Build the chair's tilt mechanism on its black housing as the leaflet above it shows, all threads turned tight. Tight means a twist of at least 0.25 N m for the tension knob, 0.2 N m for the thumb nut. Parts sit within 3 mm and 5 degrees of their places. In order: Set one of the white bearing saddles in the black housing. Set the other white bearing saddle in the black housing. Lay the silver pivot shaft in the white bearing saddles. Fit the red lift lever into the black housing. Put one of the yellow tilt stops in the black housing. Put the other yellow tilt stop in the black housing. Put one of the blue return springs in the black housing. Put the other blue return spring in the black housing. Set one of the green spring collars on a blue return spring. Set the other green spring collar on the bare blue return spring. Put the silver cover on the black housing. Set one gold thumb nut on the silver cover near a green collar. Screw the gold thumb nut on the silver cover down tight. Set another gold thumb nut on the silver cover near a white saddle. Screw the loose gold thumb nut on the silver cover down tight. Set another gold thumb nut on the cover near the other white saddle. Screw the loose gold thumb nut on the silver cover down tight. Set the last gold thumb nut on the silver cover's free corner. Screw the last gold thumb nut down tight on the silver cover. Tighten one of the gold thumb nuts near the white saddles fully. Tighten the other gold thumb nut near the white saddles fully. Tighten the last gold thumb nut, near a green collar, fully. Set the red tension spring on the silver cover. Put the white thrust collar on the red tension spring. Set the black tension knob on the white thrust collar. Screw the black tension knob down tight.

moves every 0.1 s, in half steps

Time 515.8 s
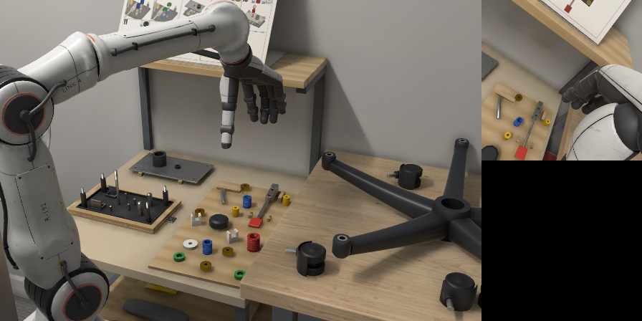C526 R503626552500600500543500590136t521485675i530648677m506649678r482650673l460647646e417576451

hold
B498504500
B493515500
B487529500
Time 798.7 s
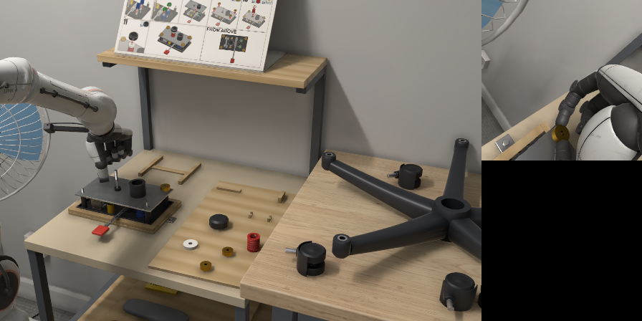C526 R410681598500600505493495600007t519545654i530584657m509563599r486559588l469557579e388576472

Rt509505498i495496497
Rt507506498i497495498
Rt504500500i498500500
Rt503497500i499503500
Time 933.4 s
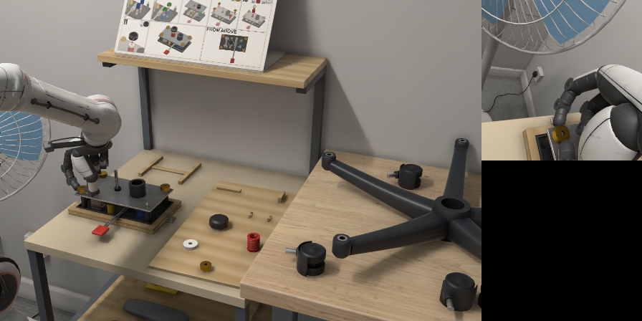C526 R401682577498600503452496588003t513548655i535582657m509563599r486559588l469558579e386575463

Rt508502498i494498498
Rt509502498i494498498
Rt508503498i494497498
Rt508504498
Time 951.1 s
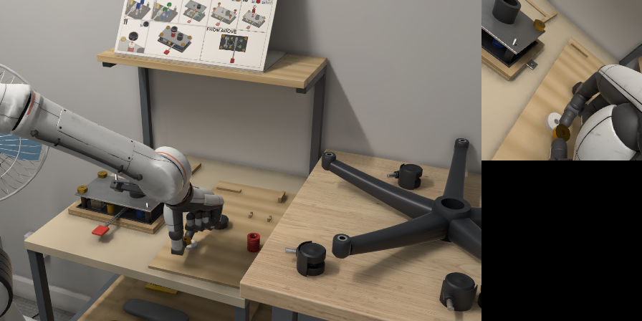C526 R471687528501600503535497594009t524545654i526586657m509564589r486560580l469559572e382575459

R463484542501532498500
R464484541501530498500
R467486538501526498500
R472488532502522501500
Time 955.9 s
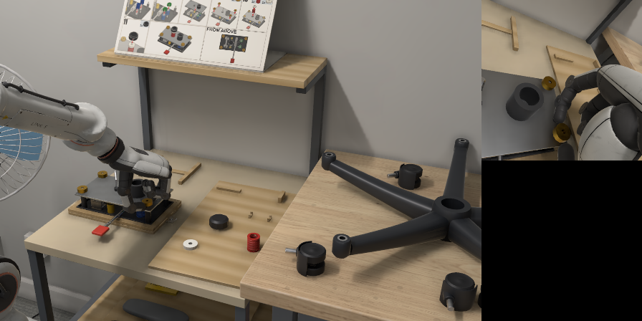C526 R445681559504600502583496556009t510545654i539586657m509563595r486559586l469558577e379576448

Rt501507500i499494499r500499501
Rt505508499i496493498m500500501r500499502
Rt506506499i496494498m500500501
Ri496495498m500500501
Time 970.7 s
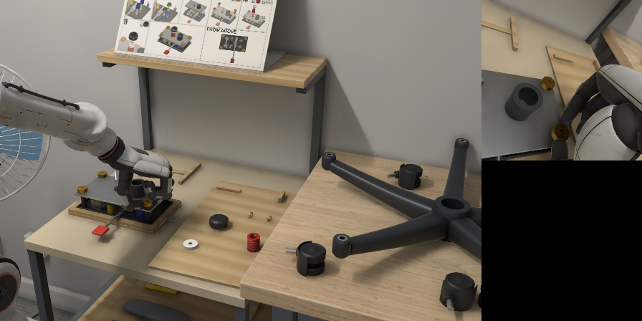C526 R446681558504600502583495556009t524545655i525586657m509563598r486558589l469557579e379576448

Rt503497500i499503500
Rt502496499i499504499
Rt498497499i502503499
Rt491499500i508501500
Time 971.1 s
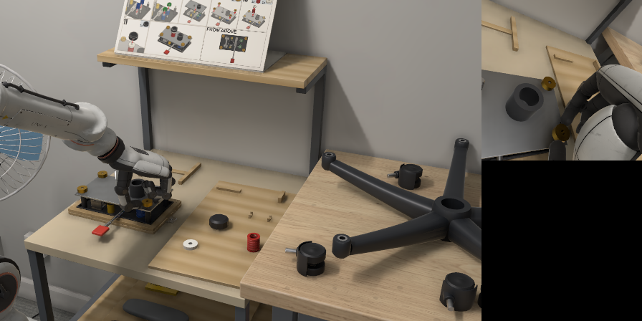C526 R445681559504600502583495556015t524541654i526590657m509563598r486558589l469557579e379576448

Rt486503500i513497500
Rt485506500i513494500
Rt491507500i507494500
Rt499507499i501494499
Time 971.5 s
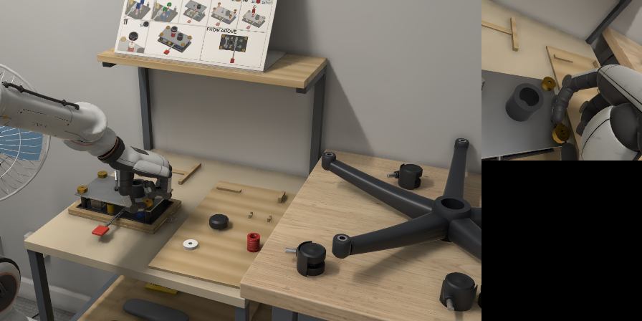C526 R445681559504600502583495556005t508547654i540584657m509563598r486558589l469557579e379576448

Rt504508499i496493498
Rt506507499i496493498
Rt505504499i496495498
Rt506503499i496496498
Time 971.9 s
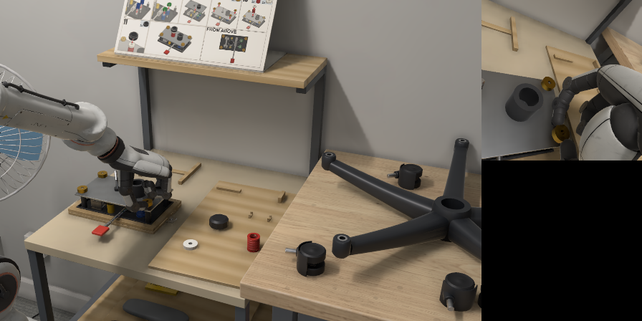C526 R445681559504600502583495556001t511550654i538582657m509563598r486558589l469557579e379576448

Rt507502499i495496498
Rt508502498i494497497
Rt509502498i494497497
Rt510503498i494496497
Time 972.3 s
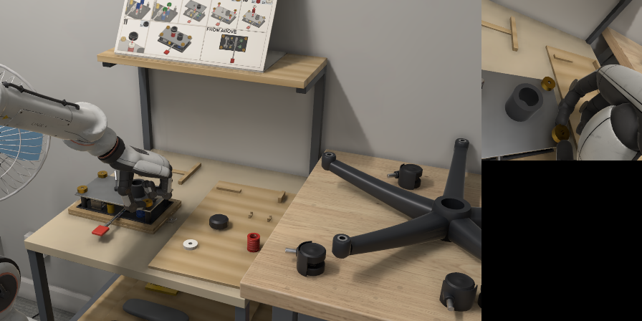C526 R446681559504600502583496556007t517546654i531585657m509563598r486558589l469557579e379576448

Rt510504498i494495498
Rt509505498i496495498
Rt507506498
Rt503498500i499502500
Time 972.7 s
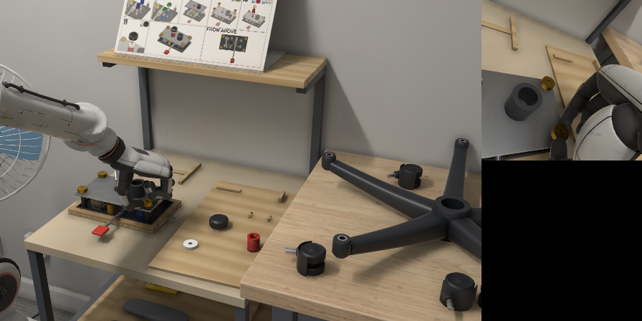C526 R446681558504600502583496556009t525545655i525586657m509563598r486558589l469557579e379576448

Rt502496500i499504500
Rt500496499i500504499
Rt494498499i505502499
Rt487501500i511498500
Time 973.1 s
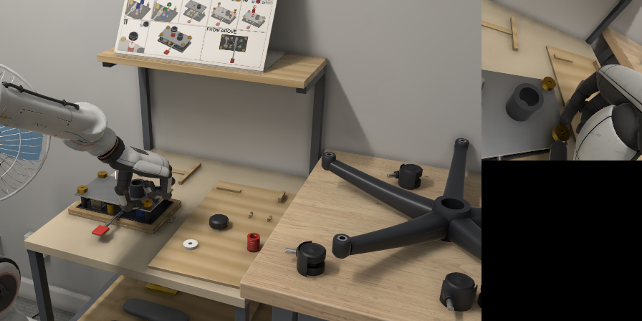C526 R445681559504600502583495556014t522541654i528591657m509563598r486558589l469557579e379576448

Rt485505500i514495500
Rt489507500i511494500
Rt496507500i504494499
Rt502507500i497493499
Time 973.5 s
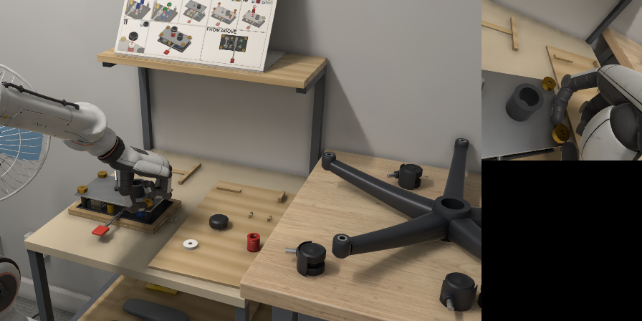C526 R445681559504600502583495556003t509549654i541583656m509563598r486558589l469557579e379576448

Rt505507499i495492498
Rt506505499i496494498
Ri496495498
Rt506503499i495496498
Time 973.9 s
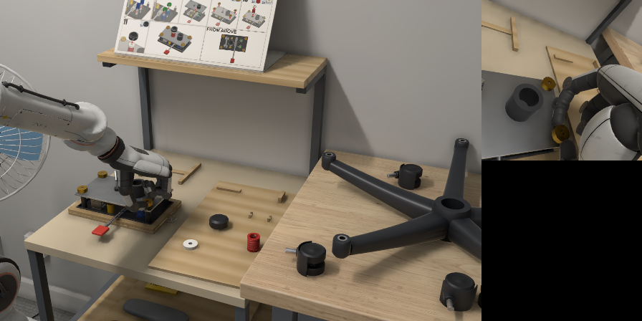C526 R445681559504600502583495556002t512550655i538582657m509563598r486558589l469557579e379576448

Rt507502498i494497497
Rt509502498i494497497
Rt510503497i494496497
Rt509504498i494496498
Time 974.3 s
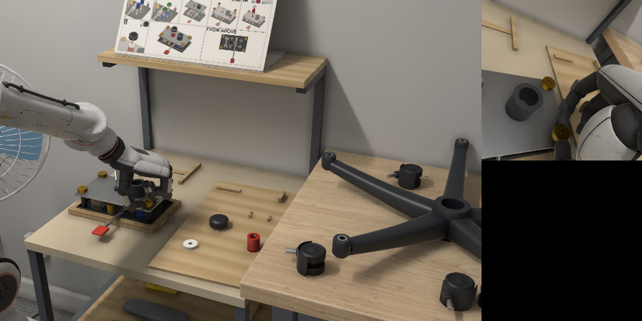C526 R446681559504600502583496556007t520546654i530585657m509563598r486558589l469557579e379576449

Rt508505498i495495498
Rt506505498
Rt503499500i498501500
Rt502496500i499504500
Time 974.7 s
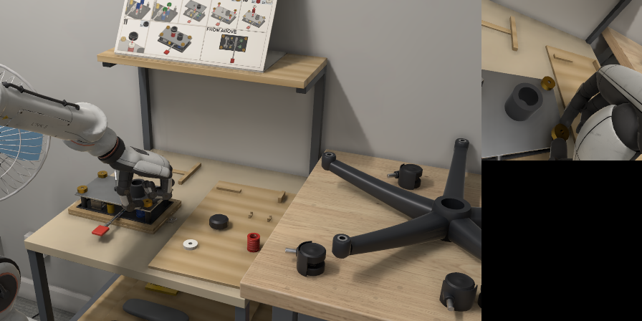C526 R446681559504600502583496556009t525544655i525587658m509563598r486558589l469557579e379576448

Rt501495499i499505499
Rt497497499i503503499
Rt490500500i509500500
Rt486504500i514496500
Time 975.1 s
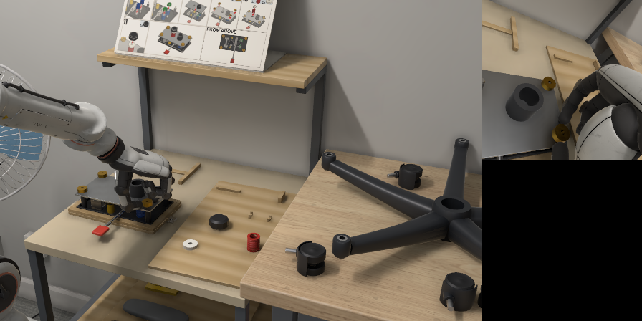C526 R445681559504600502583496556014t518541654i532590657m509563598r486558589l469557579e379576448

Rt486506500i512494500
Rt493507500i506494500
Rt500507500i500493499
Rt505508499i496492498
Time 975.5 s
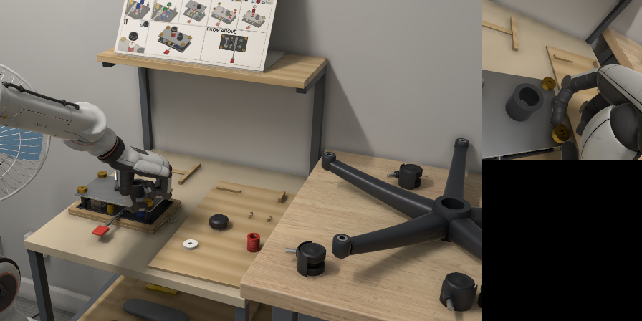C526 R445681559504600502583495556001t510550654i540582657m509563598r486558589l469557579e379576448

Rt506506499i496494498
Rt505504499i496496498
Rt506503499i496496498
Rt507502498i495497498
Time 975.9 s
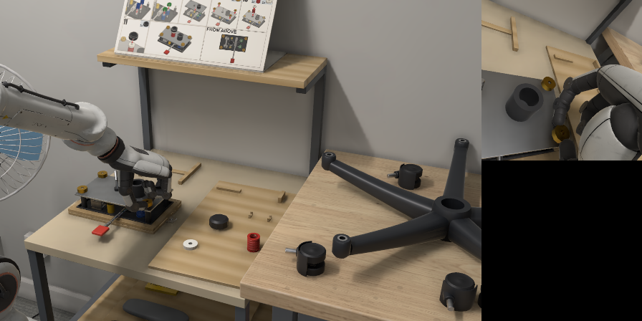C526 R445681559504600502583495556002t513550655i537582657m509563598r486558589l469557579e379576448

Rt508502498i494497498
Rt509502498i494497498
Rt509503498i494497497
Rt509504498i494496497
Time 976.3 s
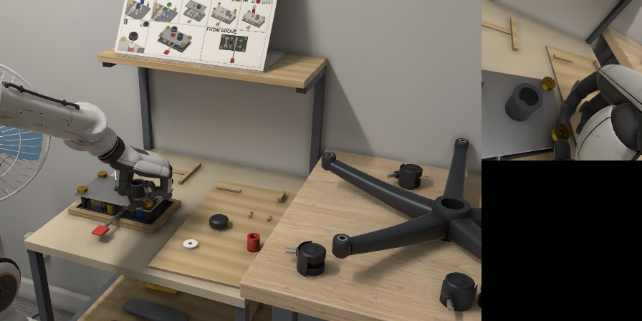C526 R445681559504600502583496556007t521546655i529586657m509563598r486558589l469557579e379576448

Rt508505498
Rt505499500i498500500
Rt502497500i499503500
Rt501495500i499505500
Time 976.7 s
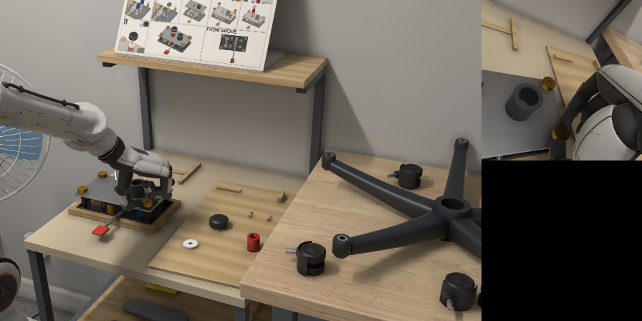C526 R445681559504600502583495556011t526543655i525588657m509563598r486558589l469557579e379576448

Rt499496500i501504500
Rt493499500i507501500
Rt486503500i512497500
Rt485506500i514494500
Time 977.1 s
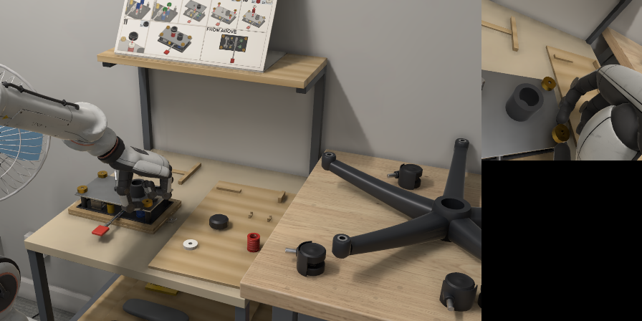C526 R445681559504600502583495556012t515543655i535589657m509563598r486558589l469557579e379576448

Rt490506499i509494499
Rt498507499i502494499
Rt503508499i496493498
Rt505508499i495492498
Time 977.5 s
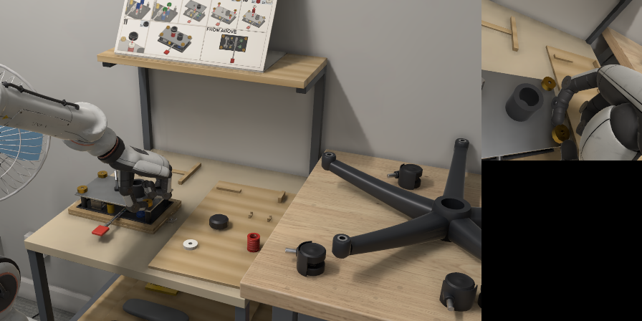C526 R445681559504600502583495556000t510551654i539581656m509563598r486558589l469557579e379576448

Rt505504499i496495498
Ri497496498
Rt505503499
Rt505503499i497496498
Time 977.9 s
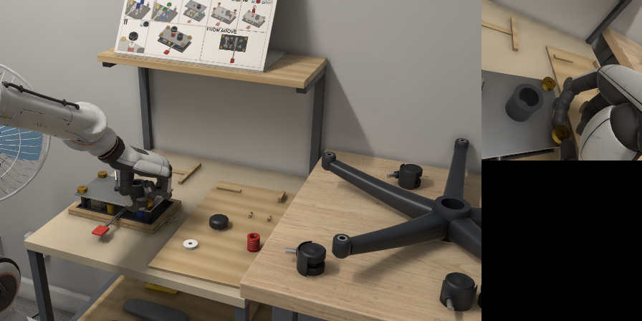C526 R445681559504600502583495556001t512550654i537582657m509563598r486558589l469557579e379576449

Rt506503499i496497498
Rt506502499i496497498
Rt506503498i496497498
Rt506503498
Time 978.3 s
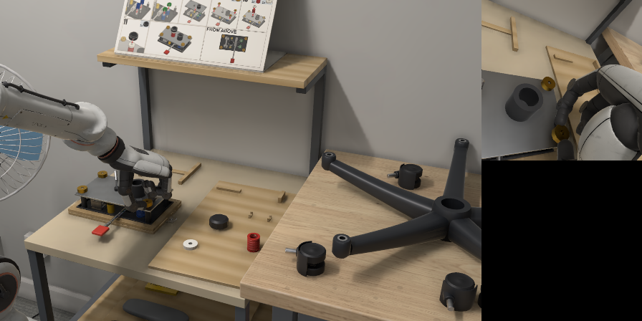C526 R445681559504600502583495556004t515548655i533584657m509563598r486558589l469557579e379576448

hold
Rt503503499i499496498
Rt500499499i500500499
Rt499496500i502504500
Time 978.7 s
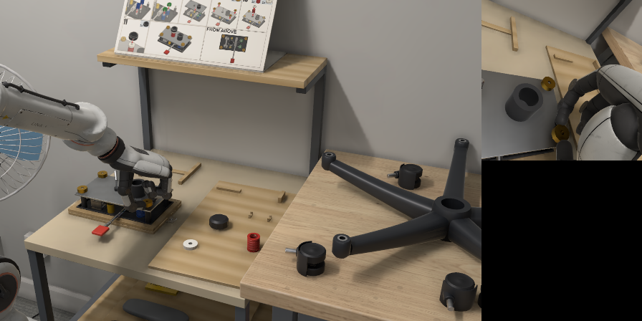C526 R445681559504600502583496556007t516546654i533585657m509563598r486558589l469557579e379576448

Rt499495500i501504500
Rt502496500i498504500
Rt506497500i495503500
Rt508498500i493502500
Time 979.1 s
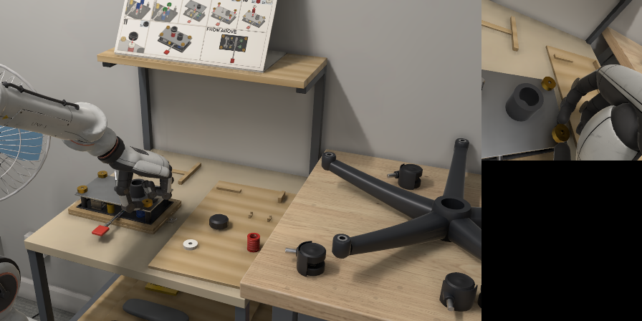C526 R445681559504600502583496556014t520541654i530590657m509563598r486558589l469557579e379576448

Rt499500500i501500500
Rt499501500i499501500m500499502r500500501
Rt503500500i496502499m500499507r500500503l501498504
hold
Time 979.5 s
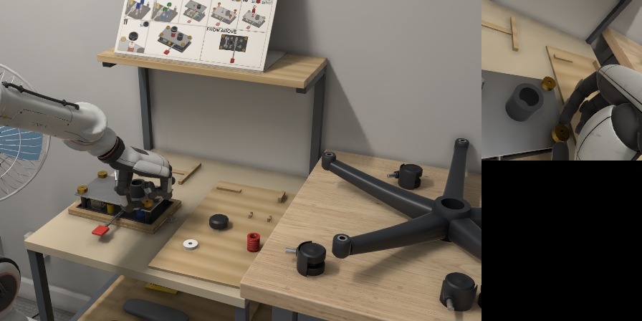C526 R445681559504600502583495556014t523541654i526592657m509562603r486558591l470556582e379576448

R500500500r499500503l500499504
R500502500502500501500i499500500r500499502
R502502501r500499502
hold
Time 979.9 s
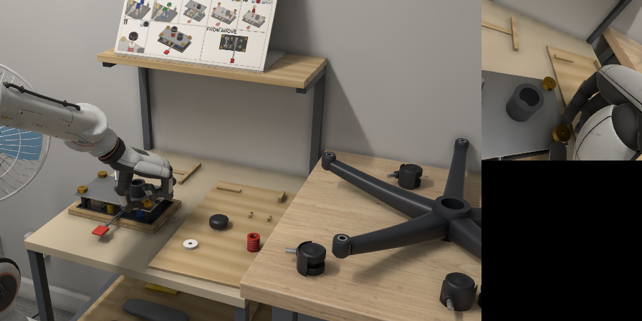C526 R445682559503600503583496556015t524541654i524593656m509562605r486557594l469556584e379576449

R500500500
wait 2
Rt500504500i500496500
Rt500505500i500495500
Ri501495500
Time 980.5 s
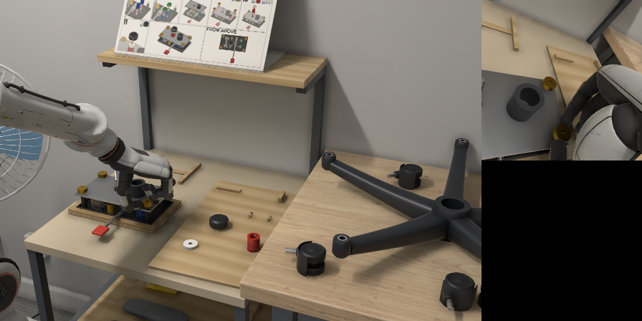C526 R445682559503600503583496556011t524543655i525589657m509562605r486557594l469556584e379576449

Rt500498500i501495500
Ri501495500
Rt500500499i500499499
Rt500504499i500498498m500500497r500501497l501500498
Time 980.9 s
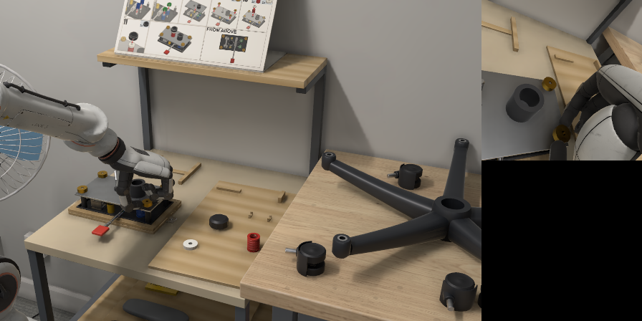C526 R445682559503600503583496556011t524542654i525587657m509562605r486557594l470556584e379576449

Rt500503499m500500495r500500496l501501496
Rt500503500i500497499r500500496
Rm500500495r500500496l500501496
Rm500500496r500501496
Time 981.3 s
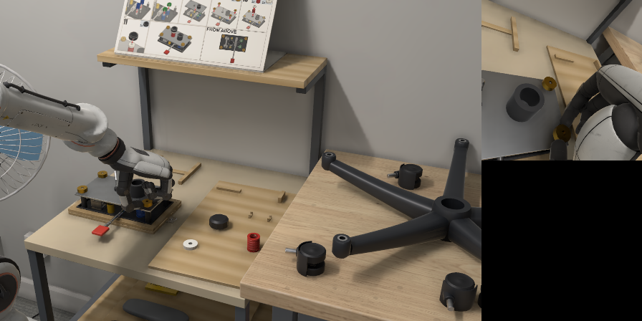C526 R445682559503600503583496556010t524543654i525587656m509562598r486557588l470557579e379576449

Rm500500496l500501497
Rr499501497
Rr499502498
Rt500503499m500501499l500500499
Rr500501499
Ri501496499m500500499l501500499
Rt501504499m500500499r500500499
Rr500501499l501500499
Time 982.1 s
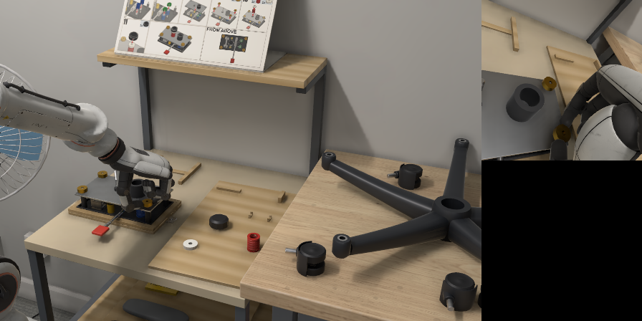C526 R445682559503600503583496556010t524543654i525586657m509563594r486559583l470558576e379576449

Rm500500499r500501498
Rm500500499
Rm500500499l500501499
Rm500500499
Rm500501499
Ri500496498m500501499r499501499
Rm500500499l501500499
Ri501497499m500500501r500499501l500500501
Rt500497500i501503500m500500503r501499503l500499502
Rt499495500i501505500m500500505r501499504l500499503
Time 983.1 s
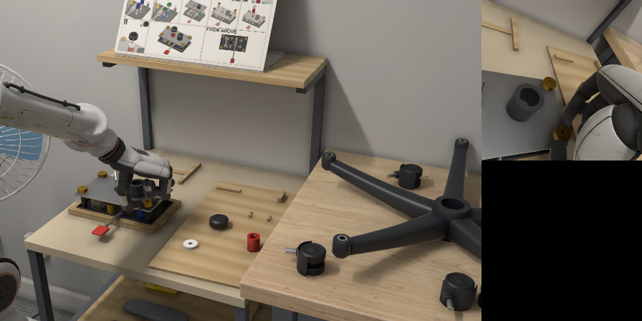C526 R445682559503600503583496556012t524542655i526588657m509563594r486559584l469558576e379576449

Rt495496500i505503500m500500504r500500504l501499503
Rt489500500i510500500m500500503l501500503
Rt486505500i513495500m500500503r500500503
Rt488506500i510494500l500500502
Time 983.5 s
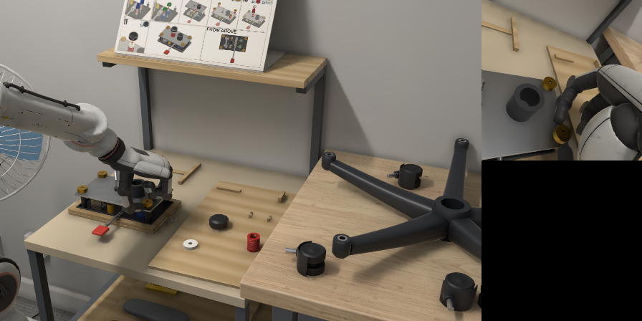C526 R445682559503600503583496556011t511542655i539587657m509563599r486559588l469558579e379576449

Rt495507500i504494500m500500502r500499502
Rt502507499i499493499m500500502
Rt505508499i495493498r500500501l501500501
Rt506505499r500500501
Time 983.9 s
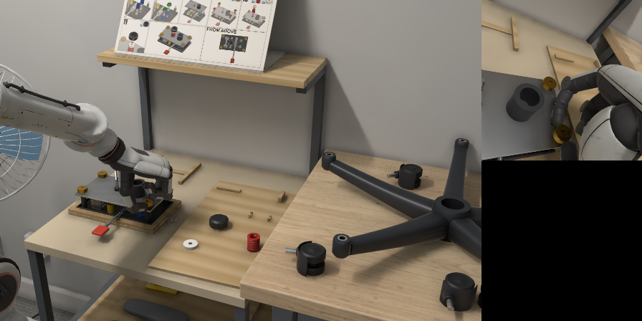C526 R445682559503600503583496556002t510549655i539581657m509563601r486559590l469557581e379576449

Rm500500501
Rt506503499i496497498l500500501
Rt507502499i495497498r500500501
Rt509502498i494498498
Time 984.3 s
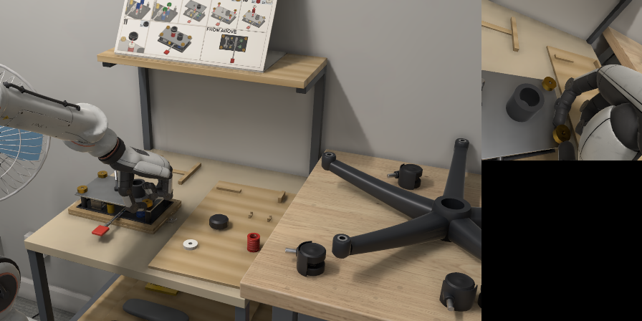C526 R445682559503600503583496556005t514547655i535583657m509563602r486558591l469557582e379576449

Rt510502498i494497498
Rt510503498i494497498
Rt509504498i494496498
Rt507505498m500500501
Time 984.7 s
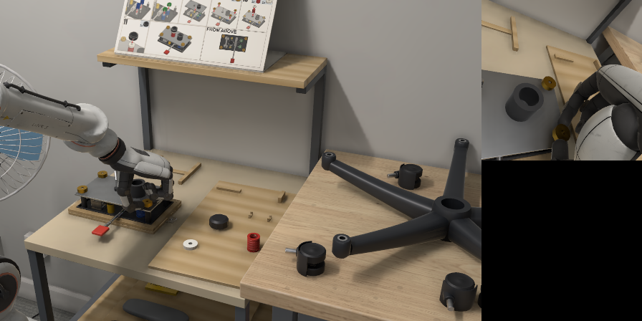C526 R446682559503600503583496556008t523544655i526585657m509563602r486559591l469557582e379576449

Rt504499500i498501500
Rt502496500i499504500
Rt502495500i499506500
Rt497496499i501504499
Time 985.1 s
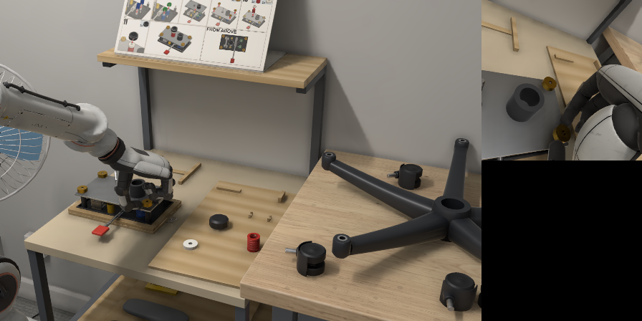C526 R445682559503600503583496556015t526540655i525590657m509563602r486559591l469557582e379576449

Rt491499500i508501500
Rt485503500i513496500
Rt485506500i514494500
Rt491507500i508494499
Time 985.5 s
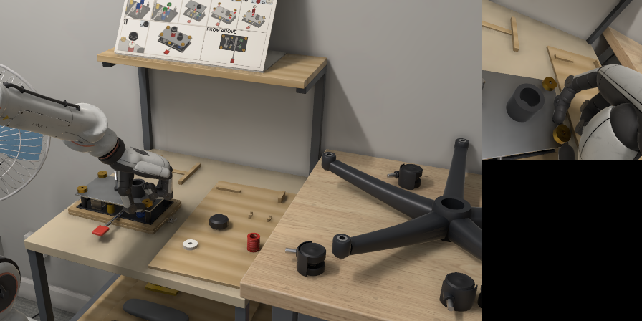C526 R445682559503600503583496556010t509544654i540586657m509563602r486559591l469557582e379576449

Rt499507500i501494499
Rt504508499i496492498
Rt505507498i495493498
Rt505504499
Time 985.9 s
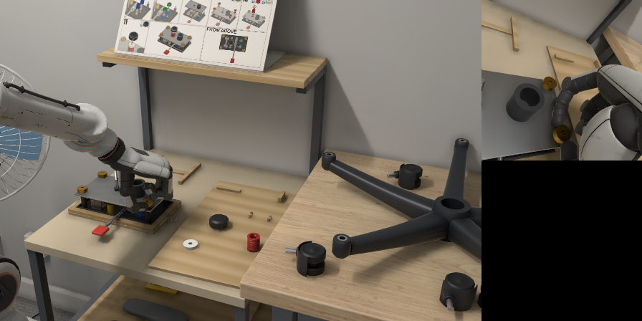C526 R445682559503600503583496556001t510550654i538580656m509563602r486559591l469557582e379576449

Rt506502499i497497499
Rt507502499i496498499
Rt508502498i494498498
Rt509502498i494499498
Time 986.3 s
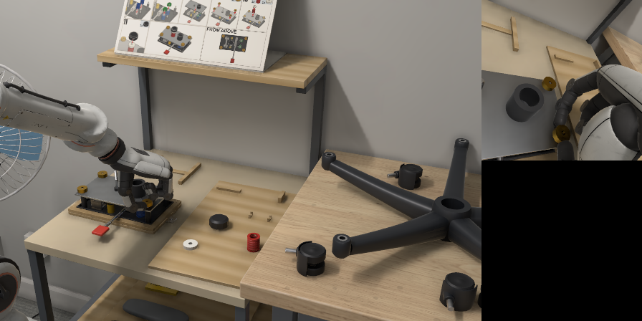C526 R445682559503600503583496556005t515547655i533583657m509563602r486559591l469557582e379576449

Rt509502498i493498498
Rt509503498i494497498
Rt508504498i496496498
Rt506505498
